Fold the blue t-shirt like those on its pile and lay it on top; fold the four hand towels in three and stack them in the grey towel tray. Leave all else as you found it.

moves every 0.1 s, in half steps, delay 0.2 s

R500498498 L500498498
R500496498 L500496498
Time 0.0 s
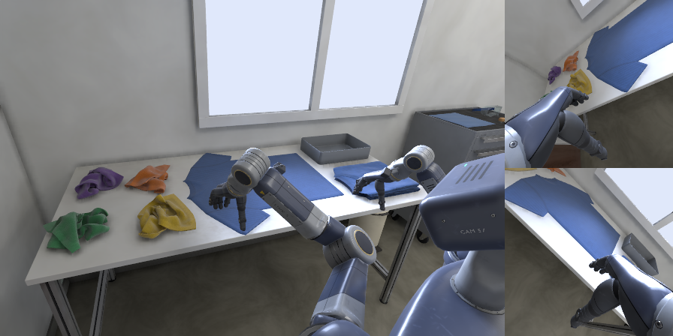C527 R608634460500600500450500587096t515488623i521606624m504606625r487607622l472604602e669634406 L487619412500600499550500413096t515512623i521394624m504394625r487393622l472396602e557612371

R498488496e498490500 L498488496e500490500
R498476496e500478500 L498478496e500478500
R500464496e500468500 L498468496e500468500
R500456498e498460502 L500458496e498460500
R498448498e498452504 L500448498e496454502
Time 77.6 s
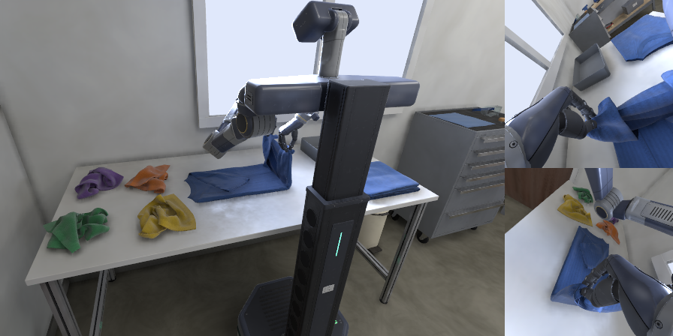C527 R542620538505600500401505489000t515538624i521552626m508553626r487547621l472549609e639582560 L525620587508600504415509448000t516463625i521448626m509448626r487452622l472451609e466608514

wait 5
R488496494 L490496494
R476492490 L478490490
R464488485502500498500 L464486487502500498500
R456486483 L454486483e476500480
R448486481 L448486481502500498500e474498478
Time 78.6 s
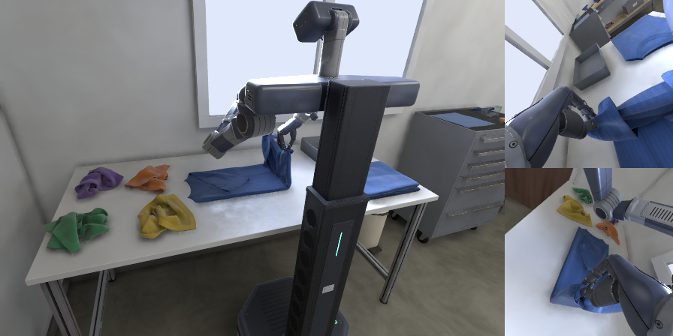C527 R539619537506600500401506489000t515538624i521552626m508553626r487547621l472549609e632581564 L522619585508600504415509448000t516463625i521448626m509448626r487452622l472451609e464608512

R446488479 L446484481
R446488479 L446488479500500498500
R446490479502500498500 L446490479500500498500
R446494479e424484513 L446492481502500498500
R444498479e432484509 L446496479
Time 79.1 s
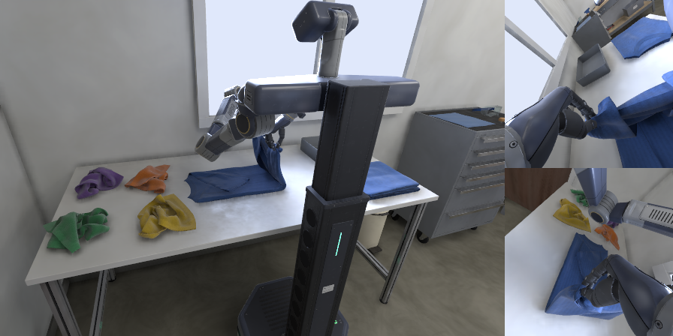C527 R524616532507600501401507489000t515538624i521552626m508553626r487547621l472549609e612577571 L507616581510599506415511448000t516463625i521448626m509448626r487452622l472451609e457609505

R444500479 L446500479500500498500
R446500479 L446500479500500498500
R446502481500500500500 L444502481
R446506481500502498500 L444504479502500500500
R446508479 L446506479502500498500
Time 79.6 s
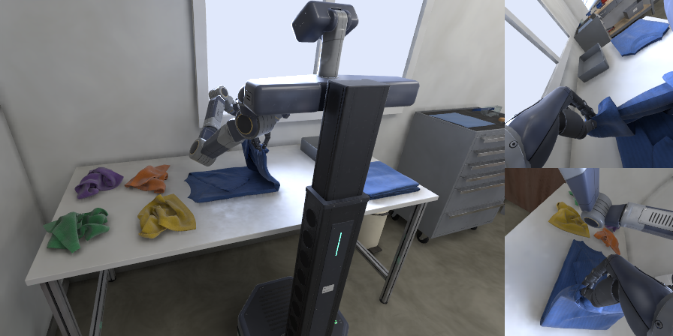C527 R509615526508600501401508489000t515538624i521552626m508553626r487547621l472549609e593574572 L492615575512599507416514448000t516463625i521448626m509448626r487452622l472451609e453611498

R446508479502500500500e442494489 L446508481e484500476
R448508479e446494487 L446508481
R448508481500500500500e446500483 L448508479500500500500
R448512481e448504481 L450512481
R450514481500500500500e450506479 L450514481502500498500
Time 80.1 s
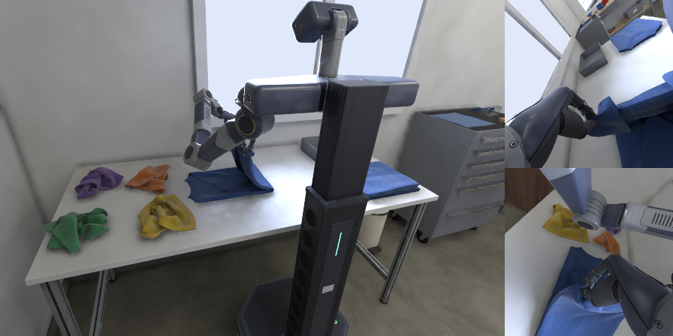C527 R493618521509600502401510490000t515538624i521552626m508553626r487547621l472549609e576573568 L476618570513599508416515448000t516463625i521448626m509448626r487452622l472451609e450612491

R450518481e452508477 L448516481
R450522481500500500500e452504475 L448520481
R452524481 L450524481500500500500
R452524483502500500500 L452526483500500498500
R454526483 L454526483
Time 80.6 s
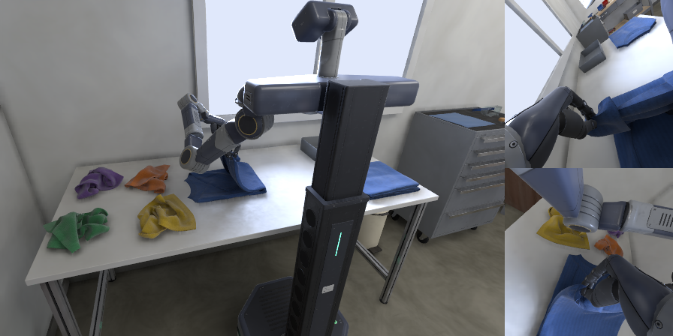C527 R478623516511599501401511490000t515538624i521552626m508553626r487547621l472549609e563575561 L461623565515598509416517448000t516463625i521448626m509448626r487452622l472451609e448613485

R456528483500500500500 L456526483502500500500
R456530483 L456530483502500498500
R456532483500500500500 L456532483
R458536483 L456534483502500500500
R460538483500500500500e463510463 L458536485502500500500
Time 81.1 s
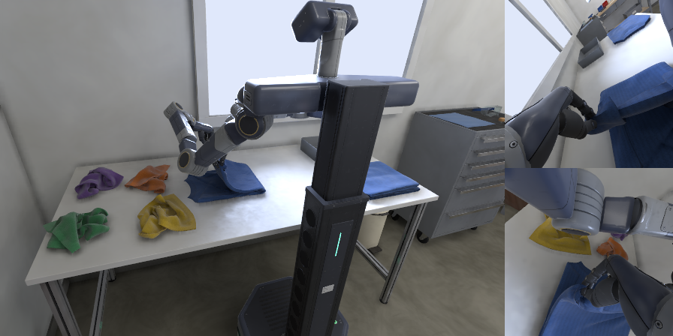C527 R465631511512599502401512490000t515538624i521552626m508553626r487547621l472549609e552579552 L448631560517598510417520449000t516463625i521448626m509448626r487452622l472451609e447613481

R462540485 L462540485
R464540487500500500500 L464540487500500498500
R468542489 L468542487502500498500
R472544488502500498500 L470544488
R474548488 L472548488502500500500
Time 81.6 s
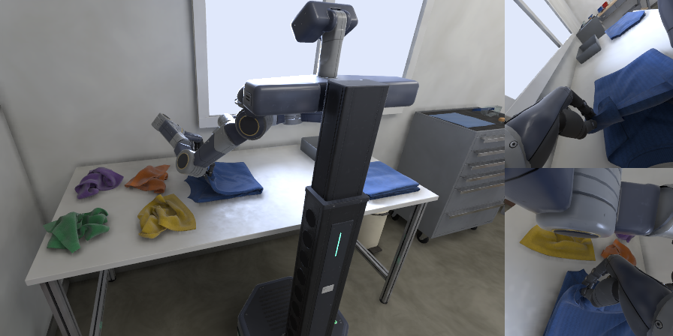C527 R453643507513599501401513489000t515538624i521552626m508553626r487547621l472549609e543583541 L437643557519598511417522449000t516463625i521448626m509448626r487452622l472451609e446613480

R476548488 L476548490502500498500
R480548490 L480548490
R482546492500500500500 L482544492
R488538494 L488536494500500500500
R494526496 L494526496
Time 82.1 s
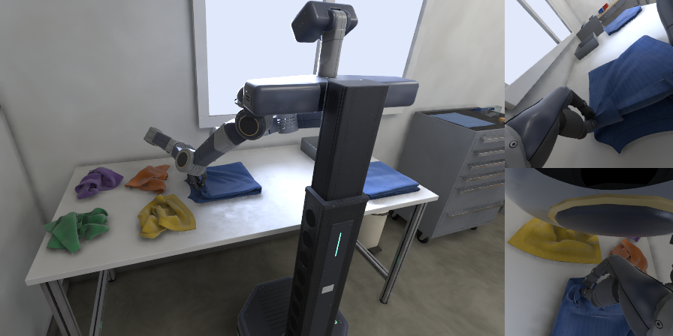C527 R446656505514599502402515489000t515538624i521552626m508553626r487547621l472549609e538589529 L429656554521597512417524449000t516463625i521448626m509448626r487452622l472451609e446612482

R500514498 L498512496
R502502498
hold
L502498498502500500500
hold
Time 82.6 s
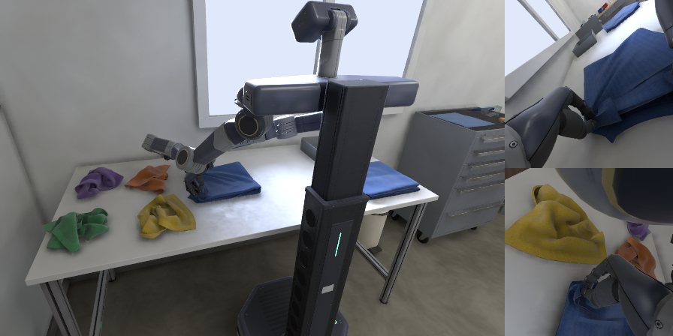C527 R444662504514599502402515489000t515538624i521552626m508553626r487547621l472549609e537590526 L427661553521597512417524449000t516463625i521448626m509448626r487451622l472451609e446611483

hold
hold
hold
R506498500 L506498500
L506498502
R506498500
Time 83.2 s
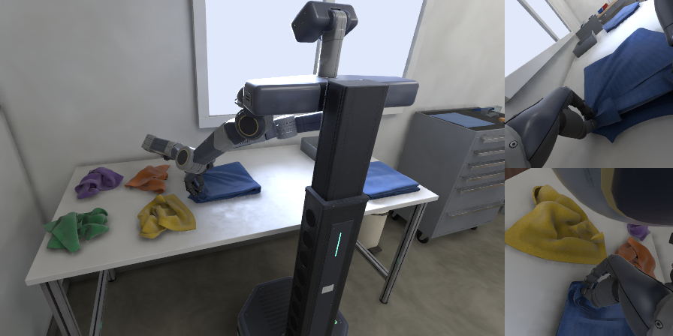C527 R444661504514599502402514489000t515538624i521552626m508553626r487547621l472549609e537590526 L428661553521597513417525450000t516463625i521448626m509448626r487451622l472451609e446611483

hold
hold
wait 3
R506488500 L506486500e494494496
R510474500e500484516 L510474500
R514462502 L514460500498500502500
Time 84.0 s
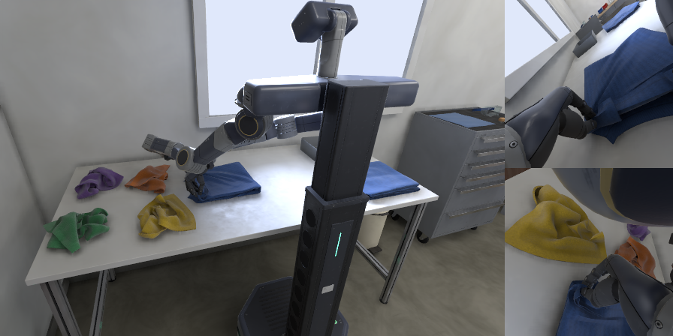C527 R445661504514599502402515489000t515538624i521552626m508553626r487547621l472549609e537590527 L428661554521597513417525450000t516463625i521448626m509448626r487451622l472451609e446611483

R518454504 L518452502
R520448506 L520446504
R520444504 L520444504
R522444504 L522444504498498502500
R524444506498500500500e515474532 L524444504
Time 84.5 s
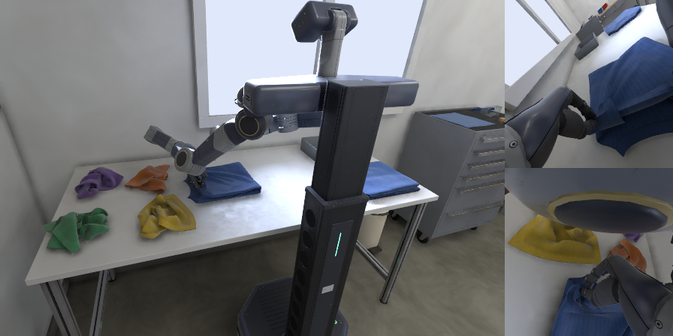C527 R448650506514599502402514489000t515538624i521552626m508553626r487547621l472549609e540584536 L431649555520597512417523449000t516463625i521448626m509448626r487452622l472451609e445612480

R524444506e514472530 L526444506498500502500
R526444508500500502500e512474528 L526444508
R528444508 L528444508
R530446508 L530444508500500502500
R530448508 L532446507
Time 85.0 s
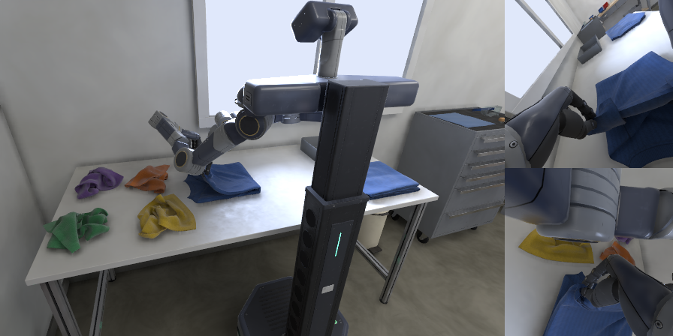C527 R454634508513599502401513489000t515538624i521552626m508553626r487547621l472549609e545578545 L437634557518598511417521448000t516463625i521448626m509448626r487452622l472451609e445611481

R530448508500500500500 L532448507e492486508
R532450507 L532450509498500500500
R536452509 L534452509498500502500
R538454511498500500500e528480528 L538454511
R540454511498500502500e526476526 L540456511
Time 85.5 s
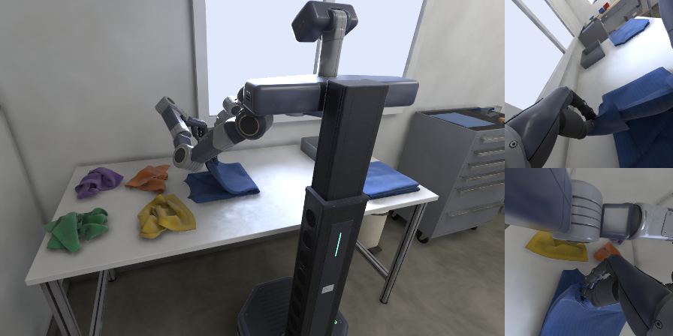C527 R462621510512599502401512490000t515538624i521552626m508553626r487547621l472549609e551572552 L445620559517598510417519448000t516463625i521448626m509448626r487452622l472451609e443608483

R542456511 L544456511
R544458511 L546458511500500502500
R546462513500500500500 L546460513
R548462513 L548462515
R550466513500500500500 L548464515498500502500
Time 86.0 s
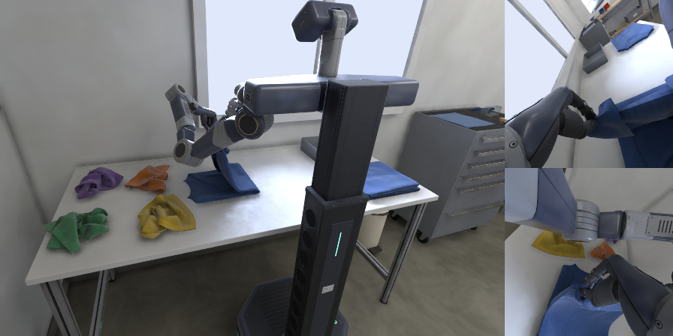C527 R473609514511599501401511489000t515538624i521552626m508553626r487547621l472549609e560567560 L456609563515598509416518448000t516463625i521448626m509448626r487452622l472451609e443605488

R548468515e538484523 L550468513
R550470515500500500500e542484521 L552470513e502492512
R552472513500500502500e544490521 L552472513e500486524
R554474515 L552474515498500502500
R554476517 L554474517
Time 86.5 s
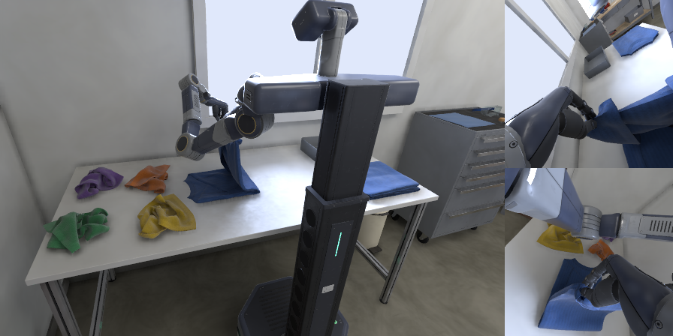C527 R486600519510599501401510490000t515538624i521552626m508553626r487547621l472549609e571564566 L469600567514599509416517448000t516463625i521448626m509448626r487452622l472451609e444601495

R556478517 L558478517
R556480515500500500500 L558480517500500502500
R556484515e554500515 L556484515
R556488515e554504513 L556488515
R556492517500500500500e558506511 L558492517500500502500
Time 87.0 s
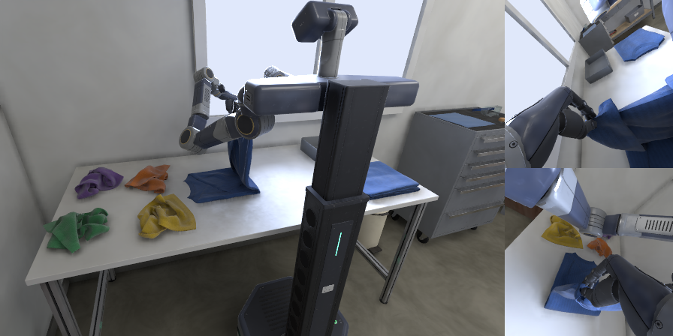C527 R501594524509600501401509490000t515538624i521552626m508553626r487547621l472549609e584563571 L484594573512599507416514448000t516463625i521448626m509448626r487452622l472451609e447598503

R556494517 L558494517
R554496515500500502500 L554494515
R550496513 L550496513500500502500
R540498511 L540496511
R528498508 L528496508
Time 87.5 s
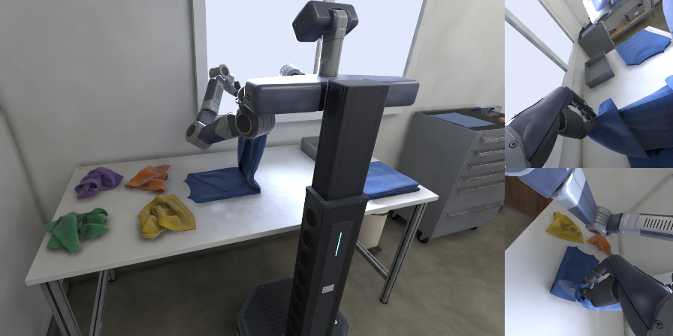C527 R516593529507600501401508490000t515538624i521552626m508553626r487547621l472549609e600566573 L499592578511599507416513448000t516463625i521448626m509448626r487452622l472451609e452596510

R516500502 L514498502
L504500498
hold
R500498498
hold
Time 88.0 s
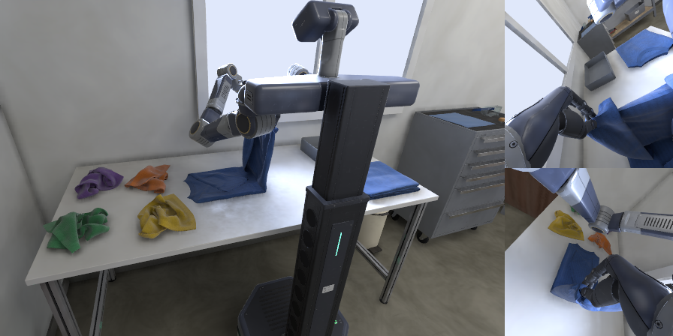C527 R521593530508600501401508490000t515538624i521552626m508553626r487547621l472549609e604567572 L504592579511599507416513448000t516463625i521448626m509448626r487452622l472451609e453595512

hold
R500500498
hold
hold
R500498498
hold
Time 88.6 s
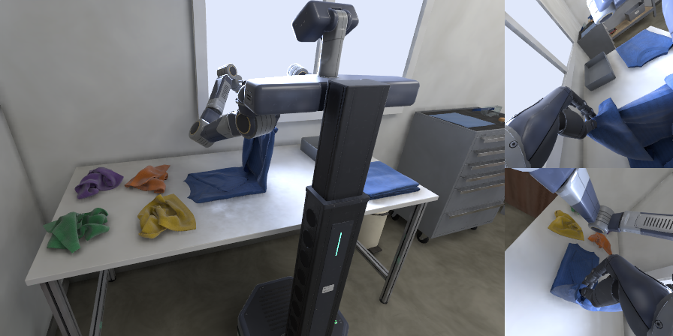C527 R520593530508600501401508490000t515538624i521552626m508553626r487547621l472549609e604567572 L504592579511599507416513448000t516463625i521448626m509448626r487452622l472451609e453595512

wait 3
R492500494 L490500494
R482500490 L480500490e488498490
R470502486e470488500 L470500486e484498484
R462502485 L462502485
R458504483 L456504483500502498500
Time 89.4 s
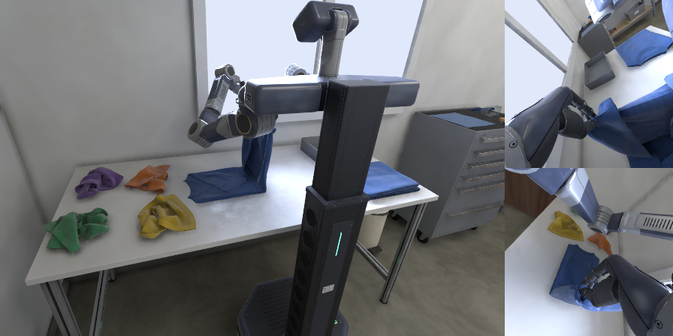C527 R516593529508600501401508490000t515538624i521552626m508553626r487547621l472549609e599566573 L500593578511599507416513448000t516463625i521448626m509448626r487452622l472451609e451595510

R456506483500498500500 L454506483
R454506483 L454508483
R454508483 L454508483
R456510481e458490491 L456508483500500500500
R458508481502500500500e456490489 L456510483
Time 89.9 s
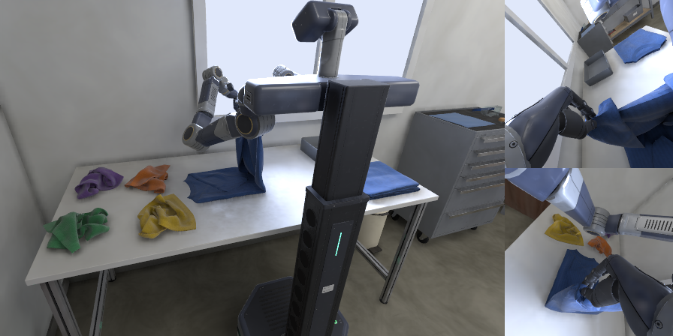C527 R504595525508600501401508489000t515538624i521552626m508553626r487547621l472549609e586565571 L487595574512599507415514449000t516463625i521448626m509448626r487452622l472451609e447598503

R458510483e458498489 L456510483500500498500
R458514483500500500500 L458512483
R458516485 L458516483
R458518485500500500500 L458518485502500500500
R460522483 L460520485
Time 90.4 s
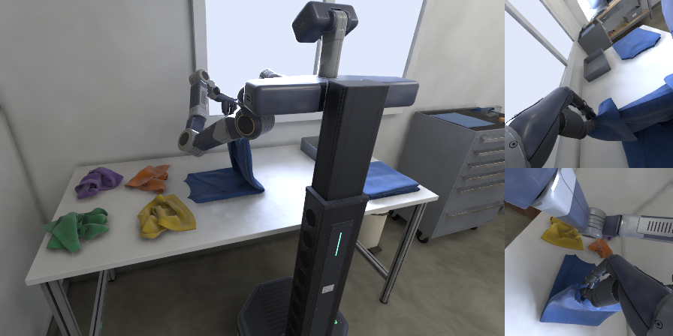C527 R491598520509600501401509489000t515538624i521552626m508553626r487547621l472549609e574564567 L474598569513599507416515449000t516463625i521448626m509448626r487452622l472451609e445601497

R460522483500500500500 L460522485e492506476
R462524485 L460522485500500500500e492504476
R462524487 L462524485500500498500
R462526487500500500500 L464526485
R464528485 L464528485502500500500
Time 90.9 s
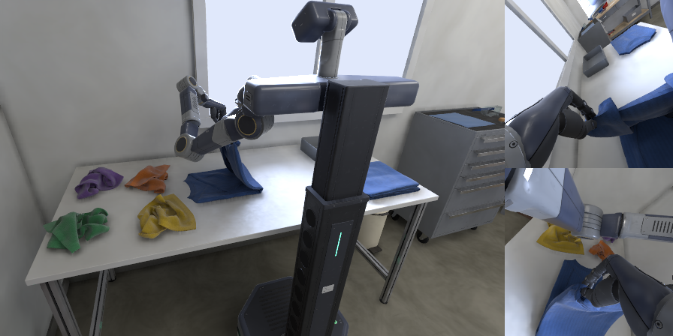C527 R479605516510600501401510489000t515538624i521552626m508553626r487547621l472549609e564566562 L462605565515599508416517449000t516463625i521448626m509448626r487452622l472451609e443604491

R466530485e468506479 L464528487
R466530487500500500500 L466530487
R468532487 L466532487500500498500
R470536486502500500500 L468534487
R470536488 L470536486
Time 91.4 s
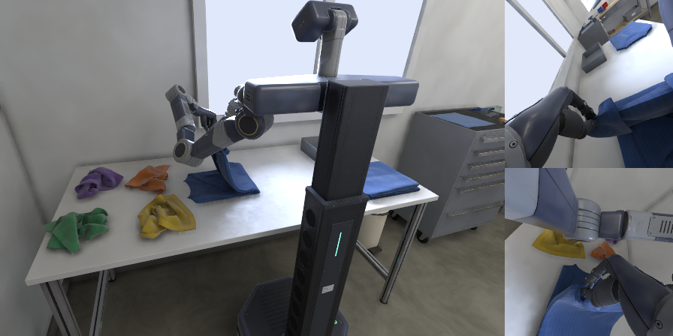C527 R469614512511599501401511489000t515538624i521552626m508553626r487547621l472549609e555569556 L452614561516598509416518449000t516463625i521448626m509448626r487452622l472451609e443606486

R472536488500500500500 L472536488502500500500
R474536488 L474536488
R474538488500500500500 L474538488
R476540488 L476540490500500498500
R478540490e478512476 L476540490
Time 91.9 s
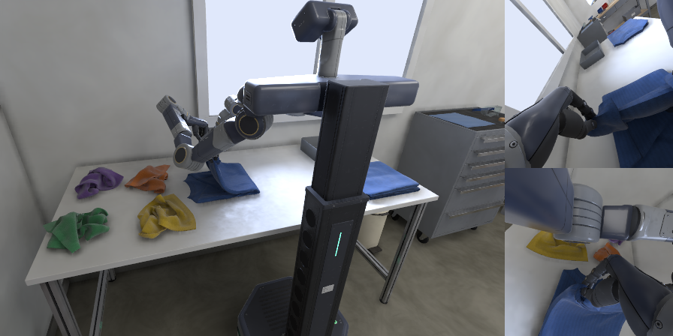C527 R460625510512599501401512489000t515538624i521552626m508553626r487547621l472549609e549575550 L443625558517598510416519449000t516463625i521448626m509448626r487452622l472451609e444609482

R480540492500500500500 L480538492502500500500
R484536492 L484536492
R488530494 L488528492
R492522496502500500500 L492520494500500500500
R498510496 L496510498
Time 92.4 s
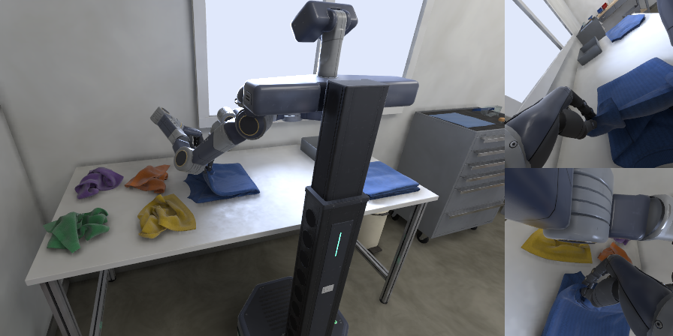C527 R454635508513599501401513489000t515538624i521552626m508553626r487547621l472549609e545579544 L437635556518598510416521449000t516463625i521448626m509448626r487452622l472451609e445611481

hold
hold
hold
hold
hold
L504496498
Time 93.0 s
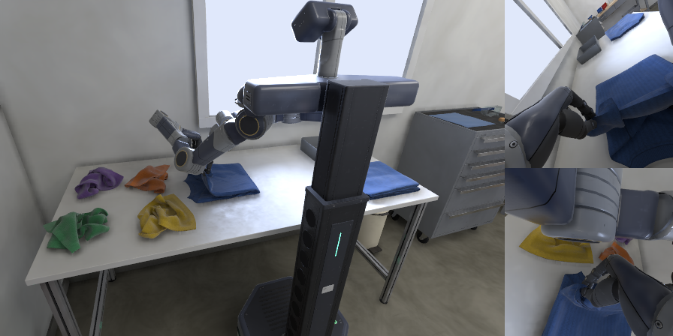C527 R453637507513599502401513489000t515538624i521552626m508553626r487547621l472549609e544580543 L436637556518598510416521449000t516463625i521448626m509448626r487452622l472451609e445611481

hold
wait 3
R500506498 L500506498e496496498
R496514498500502498500 L498514498502500498500e496498496
R492522496 L496522496
R490528494500500498500 L494528496502498498500
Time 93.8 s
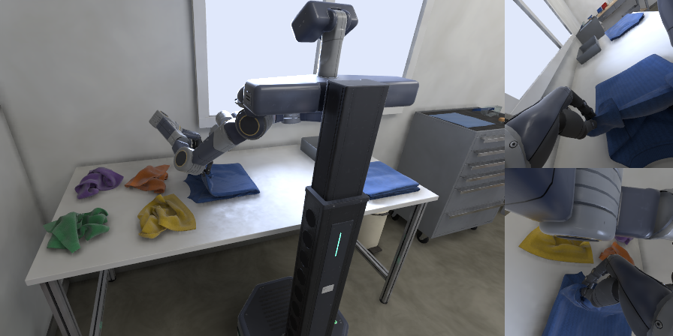C527 R453638507513599502401513489000t515538624i521552626m508553626r487547621l472549609e543580542 L436638556518598511416521449000t516463625i521448626m509448626r487452622l472451609e445611480

R492534494500500498500 L494534496
R492536494500500498500 L494536496502500498500
R494538496500500498500 L496538496
R494538496500500498500 L498538496502500498500
R496538498500500496500e488510474 L500538498
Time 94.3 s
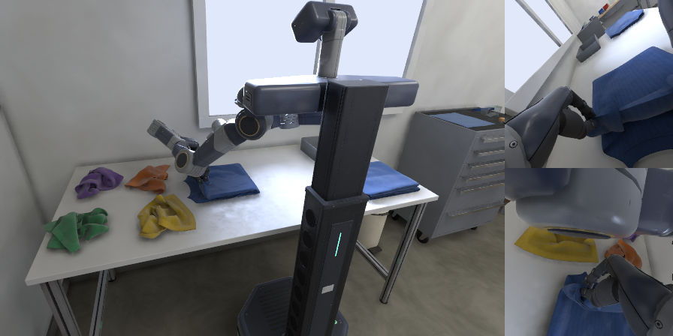C527 R450648506516599501402516489000t515538624i521552626m508553626r487547621l472549609e541585537 L434648556520597512417524449000t516463625i521448626m509448626r487452622l472451609e446613480

R498538496500500496500e486510472 L498536498
R498534496502500498500e490512474 L498534498
R500532498502500498500e492514476 L500532496
R500526498500500498500e492510478 L502526498
R500518498 L502518498
